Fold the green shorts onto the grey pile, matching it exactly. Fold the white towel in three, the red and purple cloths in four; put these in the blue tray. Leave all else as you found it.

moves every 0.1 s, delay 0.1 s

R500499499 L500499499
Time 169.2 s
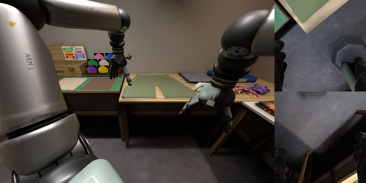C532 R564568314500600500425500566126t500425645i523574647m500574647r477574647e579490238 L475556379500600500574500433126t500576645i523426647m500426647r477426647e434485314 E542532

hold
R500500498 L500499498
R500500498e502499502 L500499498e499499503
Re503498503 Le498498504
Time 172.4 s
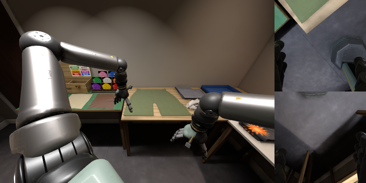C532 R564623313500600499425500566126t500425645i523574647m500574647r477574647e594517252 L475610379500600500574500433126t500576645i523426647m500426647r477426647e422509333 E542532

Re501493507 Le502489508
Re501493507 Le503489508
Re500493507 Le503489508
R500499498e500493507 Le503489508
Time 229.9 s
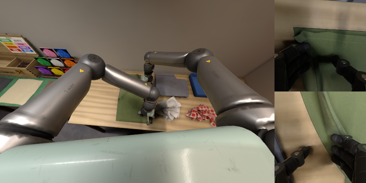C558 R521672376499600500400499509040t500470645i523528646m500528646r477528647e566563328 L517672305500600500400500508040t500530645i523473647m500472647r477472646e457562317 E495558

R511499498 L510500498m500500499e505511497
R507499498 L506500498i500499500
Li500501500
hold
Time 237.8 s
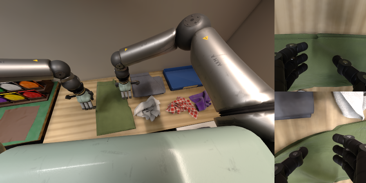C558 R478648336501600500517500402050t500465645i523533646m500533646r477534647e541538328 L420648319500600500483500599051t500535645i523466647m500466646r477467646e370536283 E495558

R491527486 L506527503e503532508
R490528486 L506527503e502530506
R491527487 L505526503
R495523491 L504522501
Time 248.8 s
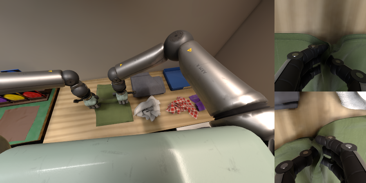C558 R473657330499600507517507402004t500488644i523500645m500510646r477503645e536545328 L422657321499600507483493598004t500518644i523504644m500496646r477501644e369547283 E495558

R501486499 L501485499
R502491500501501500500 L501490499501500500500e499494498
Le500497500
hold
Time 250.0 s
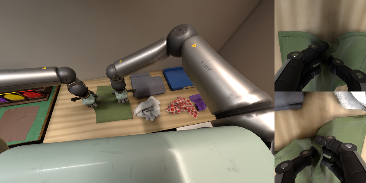C558 R473651330499600509517509402004t500488644i523500645m500510646r477503645e537541328 L423651321498600509483491598004t500518644i523504644m500496646r477501644e368544281 E495558

R501472501506500501500e501479498 L500472500506500501500
R501472500506500501500e503480498 L500472500506500501500
R501472500505500501500 L500472500506500501500
R501472501505500501500 L500472501506500501500
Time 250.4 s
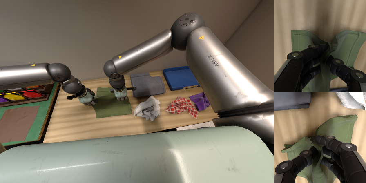C558 R473640331497598517517518403004t500488644i523500644m500510646r477503645e539532327 L422640322497598517483483597004t500518644i523504644m500496646r477501644e366540277 E495558

R501473501506500501500 L501473501505500501500
R501473501506500501500 L501473501505500501500e498487493
R502473501505500501500 L500472501506500501500
R501472500505500501500 L500472500506499501500
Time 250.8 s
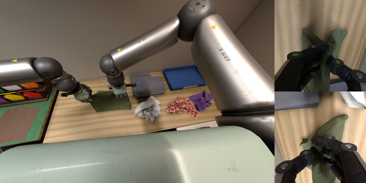C558 R473628332496597525517526405004t500488644i523500644m500510646r477503645e540524325 L422628323496597525484475595004t500518644i523505644m500496646r477501644e364535273 E495558

R501472500506500501500 L501472500506499501500
R501473500506500501500e501480494 L500472501506500502500e500485493
R501473501506500501500e499474490 L500473501505500502500e500480494
R502473502506500501500e499470488 L502474501505500501500e502479493
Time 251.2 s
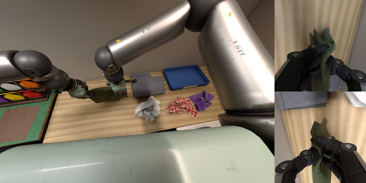C558 R473617333494594533516534407004t500488644i523499644m500510646r477503645e541515322 L422616324494594534484466593004t500518644i523505644m500496646r477501644e364528269 E495558

R506480506505500501500e504478491 L506479505505500501500e505481500
R511487510504500501500 L510485510505500501500e510484509
R514490514504501501500 L513490514505500501500
R514490515505501501500 L513490515505500501500
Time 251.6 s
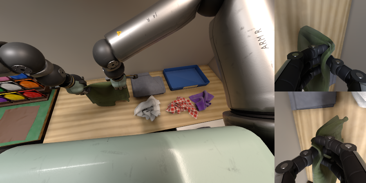C558 R475609337492591540516541410004t500488644i523499644m500510646r477503645e545508320 L424609328493591540485459590004t500518644i523505644m500496646r477501644e368521272 E495558

R513490514505500501500 L513490514505500501500
R513489513505500501500 L512489513505500501500
R513489513505500501500 L512489513505500500500
R513489513505500501500i500492496r500489495 L513489513505500500500
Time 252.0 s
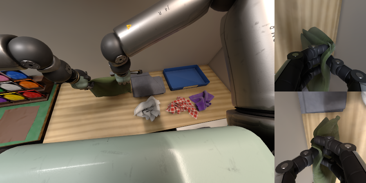C558 R480605343491588546515547413004t500489643i523498644m500510647r477503645e550505319 L429605334492588546485453587004t500518644i523505644m500496646r477501644e372518277 E495558

R513490513505500500500 L513490513505500501500
R514491514505500500500 L513490514505500501500
R517495514m500484493 L516493515504500501500
R519497515502500501500t500522488 L518497515e519491518
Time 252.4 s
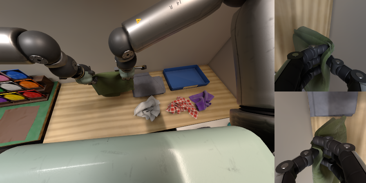C558 R485601349491585552515553416004t500489643i523496643m500510647r477503645e556504319 L434601340491585552486447584003t500518644i523505644m500497646r477501644e378515284 E495558

R520499515502501501500 L520499515502500500500e522488517
R521500515 L520499515e524486516
R520500515502500500500 L519499515502500500500e523490516
R520499515e523509502 L519499515502500500500
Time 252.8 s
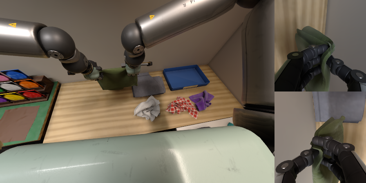C558 R493601356490584554514555417004t500489643i523495643m500510647r477503645e565505319 L442601347490584554486445583003t500518644i523505644m500497646r477501644e388509291 E495558

R520499515502500501500 L519500515502500500500
R521500516 L520500515502500500500
R521500515502500500500 L520499515502500500500
R520499515 L519500515502500500500
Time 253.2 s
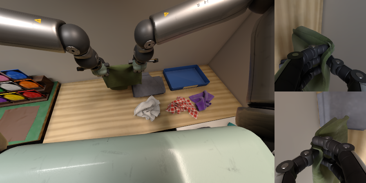C558 R501601363489582556514557419004t500489643i523495643m500510647r477503645e575508319 L450601355490582556486443581003t500518644i523505644m500497646r477501644e396508297 E495558

R519499515502501500500 L518500515502500500500
R519500515 L518499515502500500500
R520500515502500501500 L519500515502500500500
R520499516502500501500 L519500515502500500500e522501512
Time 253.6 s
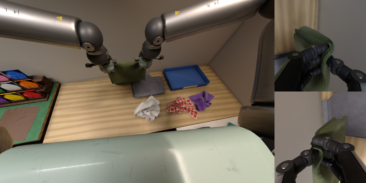C558 R509601370490581557514558420004t500489643i523495642m500510647r477503645e583511318 L458601362490581558486441580003t500518644i523505644m500497646r477501644e405509303 E495558

R520499516502500500500 L519499515502500500500
R519499516502500500500 L519499515502500500500
R519500515502500500500 L518500514502500500500
R519500515502501501500 L518500515502500500500
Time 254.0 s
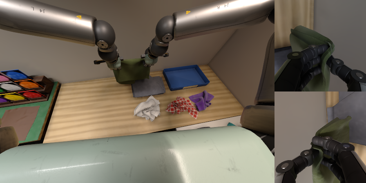C558 R517601378489580559514560422004t500489643i523495642m500510647r477503645e591514316 L466601369489580560487440579003t500518644i523505644m500497646r477501644e413510307 E495558

R519500515502501501500 L518500515502500500500
R519499515502500500500e513504495 L518499515502500500500
R519499516502500500500 L518499515502500500500
R519498516 L517500515502499500500
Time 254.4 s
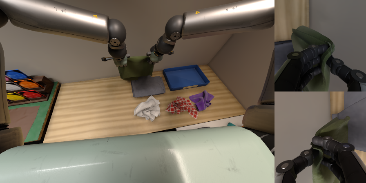C558 R525602385489578561514562423003t500489643i523495642m500510647r477503645e597515314 L474601376489578561487438577003t500518644i523505644m500497646r477501644e422512310 E495558

R519499515502500500500 L517500515502500500500
R519499515 L518500515502500500500
R519499516502500501500 L518500515502500500500
R519499516502501501500 L517500515502500500500
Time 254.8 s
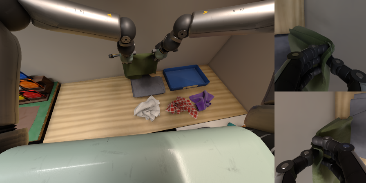C558 R533602392488577563514564424003t500490643i523495642m500511647r477503645e602518312 L482601383489577563487436576003t500518644i523505644m500497646r477501644e431514313 E495558

R519499515502501500500 L517499515502500500500
R518499516502500500500i500496498m500483493 L517499515502500500500
R518499516502500500500 L517500515502500500500
R517499514502500500500t500521488 L516500514502500500500
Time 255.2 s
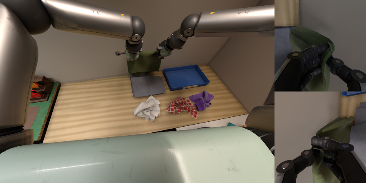C558 R541602399488575565513566426003t500490643i523493642m500511647r477503645e606521310 L490601390488575565487434574003t500518644i523505644m500497646r477501644e439517314 E495558

R511498509 L509499508502500500500
Rr500488495
R499498499t500521488
hold
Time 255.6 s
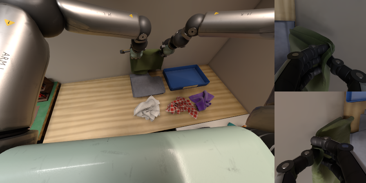C558 R544602402488575565513566426003t500490643i523493641m500511647r477503646e607522309 L494601393488574566488433573003t500518644i523505644m500497646r477501644e442518314 E495558

Ri500497499r500488494
L499500499
hold
Ri500496498
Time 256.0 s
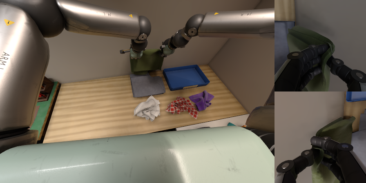C558 R545602402488575565513567427003t500491643i523492642m500511647r477503646e607522309 L494601393488574566488433573003t500518644i523505644m500497646r477501644e443518315 E495558

Rt500522488
Ri500497498m500482492
hold
hold
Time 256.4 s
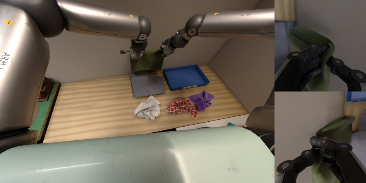C558 R545602402488575565513567427003t500491643i523491641m500511647r477503646e607522309 L494601393488574566488433573003t500518644i523505644m500497646r477501644e443518315 E495558

hold
hold
hold
hold
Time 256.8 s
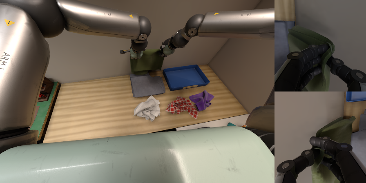C558 R545602402488575565513567427003t500491643i523491641m500511647r477503646e607522309 L494601393488574566488433573003t500518644i523505644m500497646r477501644e443518315 E495558

hold
hold
hold
hold
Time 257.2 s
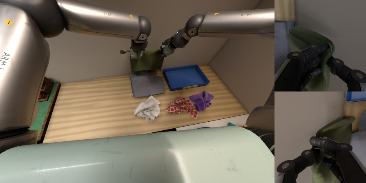C558 R545602402488575565513567427003t500491643i523491641m500511647r477503646e607522309 L494601393488574566488433573003t500518644i523505644m500497646r477501644e443518315 E495558

hold
hold
hold
hold
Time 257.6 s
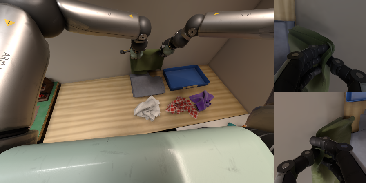C558 R545602402488575565513567427003t500491643i523491641m500511647r477503646e607522309 L494601393488574566488433573003t500518644i523505644m500497646r477501644e443518315 E495558

hold
hold
hold
hold
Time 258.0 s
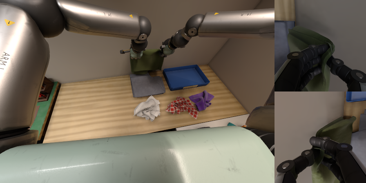C558 R545602402488575565513567427003t500491643i523491641m500511647r477503646e607522309 L494601393488574566488433573003t500518644i523505644m500497646r477501644e443518315 E495558

R498500505 L496502504
R496503510501501500500 L495505510
R495504512 L495507512
R495504512 L495506512
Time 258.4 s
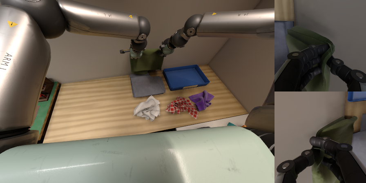C558 R544603405488574566513567427003t500491643i523491641m500511647r477503646e605523312 L493603397488574566488433573003t500518644i523505644m500497646r477501644e443520316 E495558

R495503512 L495506512500499499500
R495504511 L496506510
R497505506 L497507505
R499506500501501500500 L498507500
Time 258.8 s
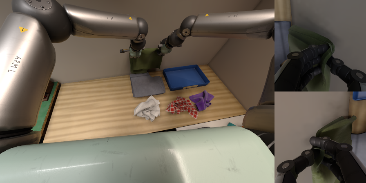C558 R542606410488574566513567427003t500491643i523491641m500511647r477503646e602525314 L492606401488575565487433573003t500518644i523505644m500497646r477501644e444523316 E495558

R499507497 L499508497
R499507497 L499507497
R499506498 L499507497
R500507497 L499507497
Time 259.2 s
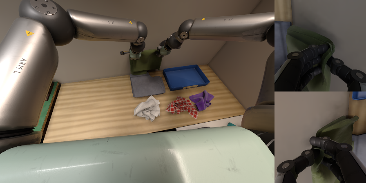C558 R542609410489574566512567427003t500491643i523491641m500511647r477503646e602527315 L492610401488575566487433573003t500518644i523505644m500497646r477501644e444526317 E495558

R500509492 L500509493
R501511488 L500511488
R502511487 L501511486
R501511486e507511498 L501511486
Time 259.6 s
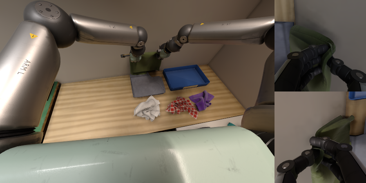C558 R543614407489574566512567427003t500491643i523491641m500511647r477503646e604529314 L493614398488575566487433573003t500518644i523505644m500497646r477501644e444528317 E495558

R501511486e508515498 L501511486
R501512487e508513497 L500511487
R501511487 L500511487
R501511487 L501511487
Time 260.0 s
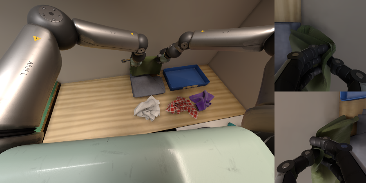C558 R543620402489574566512567427003t500491643i523491641m500511647r477503646e607534313 L494620393488575566487433573003t500518644i523505644m500497646r477501644e444530318 E495558

R501511486 L501512486
R502511487 L501511486
R502511487 L501511486
R502511487 L501511487
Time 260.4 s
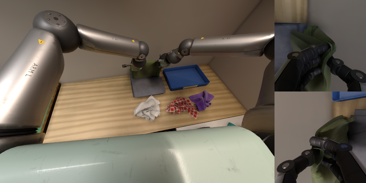C558 R544625397489574567512567427003t500491643i523491641m500511647r477503646e610536312 L495625388488575566487433573003t500518644i523505644m500497646r477501644e444532318 E495558

R501511486 L501511487
R501512486 L501511487
R501512487 L501512486
R501511487e507516496 L501512486
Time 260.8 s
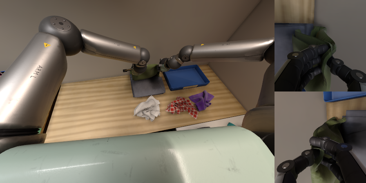C558 R545631391489574567512567427003t500491643i523491641m500511647r477503646e612539311 L495631383488574566487433573003t500518644i523505644m500497646r477501644e445536319 E495558

R501511487 L501511487
R502511487 L501510488
R500505492 L500506492
R499501497
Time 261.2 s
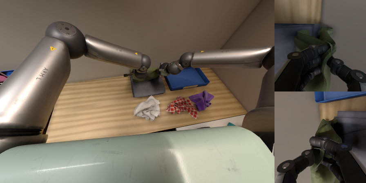C558 R546636387489574567512567427003t500491643i523491641m500511647r477503646e614544309 L496636378488575566487433573003t500518644i523505644m500497646r477501644e446538319 E495558

R499499499
hold
hold
hold
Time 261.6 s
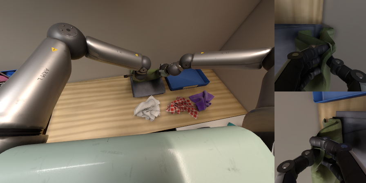C558 R546636387489574567512567427003t500491643i523491641m500511647r477503646e614544309 L496636378488575566487433573003t500518644i523505644m500497646r477501644e446538319 E495558

R499498498
R498498498 L499499498
hold
hold
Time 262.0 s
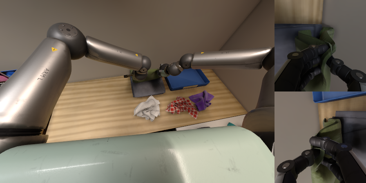C558 R546636386489574567512567427003t500491643i523491641m500512647r477503646e614544309 L496636378488575566487433573003t500518644i523505644m500497646r477501644e446538319 E495558

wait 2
R500504494 L500504494
R501509489499500500500 L501509489
R502511487 L501511487
R502510488 L501510487
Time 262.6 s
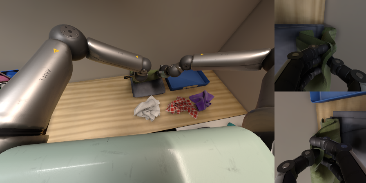C558 R546638384489575566512567426003t500491643i523491641m500512647r477503646e615545308 L497639375488575566487433573003t500518644i523505644m500497646r477501644e447541319 E495558

R502511487500500500500 L501511487e506507500
R501511487 L501510488e506505499
R501511487500499500500e504509496 L501510488499501500500
R501511487499499500500e506513494 L501511487
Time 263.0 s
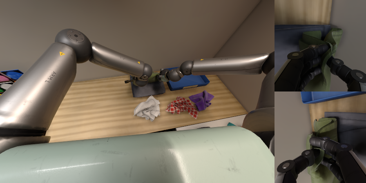C558 R547644379489575566512567426003t500491643i523491641m500512647r477503646e617548306 L498644370488575565487433573003t500518644i523505644m500497646r477501644e449543319 E495558

R502511487e506513494 L502511487
R502510488 L502511487500500499500
R501510488 L501511487
R501511487 L500510488
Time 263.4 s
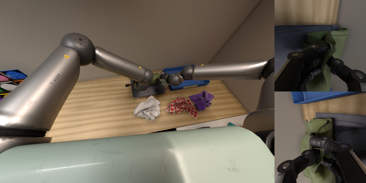C558 R548648374488575565513566426003t500491643i523491641m500512647r477502646e619552304 L499649365489575565487434574003t500518644i523505644m500497646r477501644e451546319 E495558

R501511488499500500500 L500510488
R502511488 L501511488499500500500
R502511487e502510495 L501511487
R501511487e504513493 L501511487
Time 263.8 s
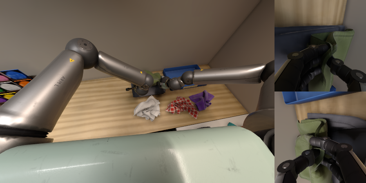C558 R549654369488576564513565425003t500491643i523491641m500512647r477502645e620555302 L500654361489576564487435575003t500518644i523505644m500497646r477501644e453550319 E495558

R501511487500500499500e503512494 L502510487e502515500
R502510488 L501510488e495520500
R501506493499500500500 L500506493e494514501
R499501497
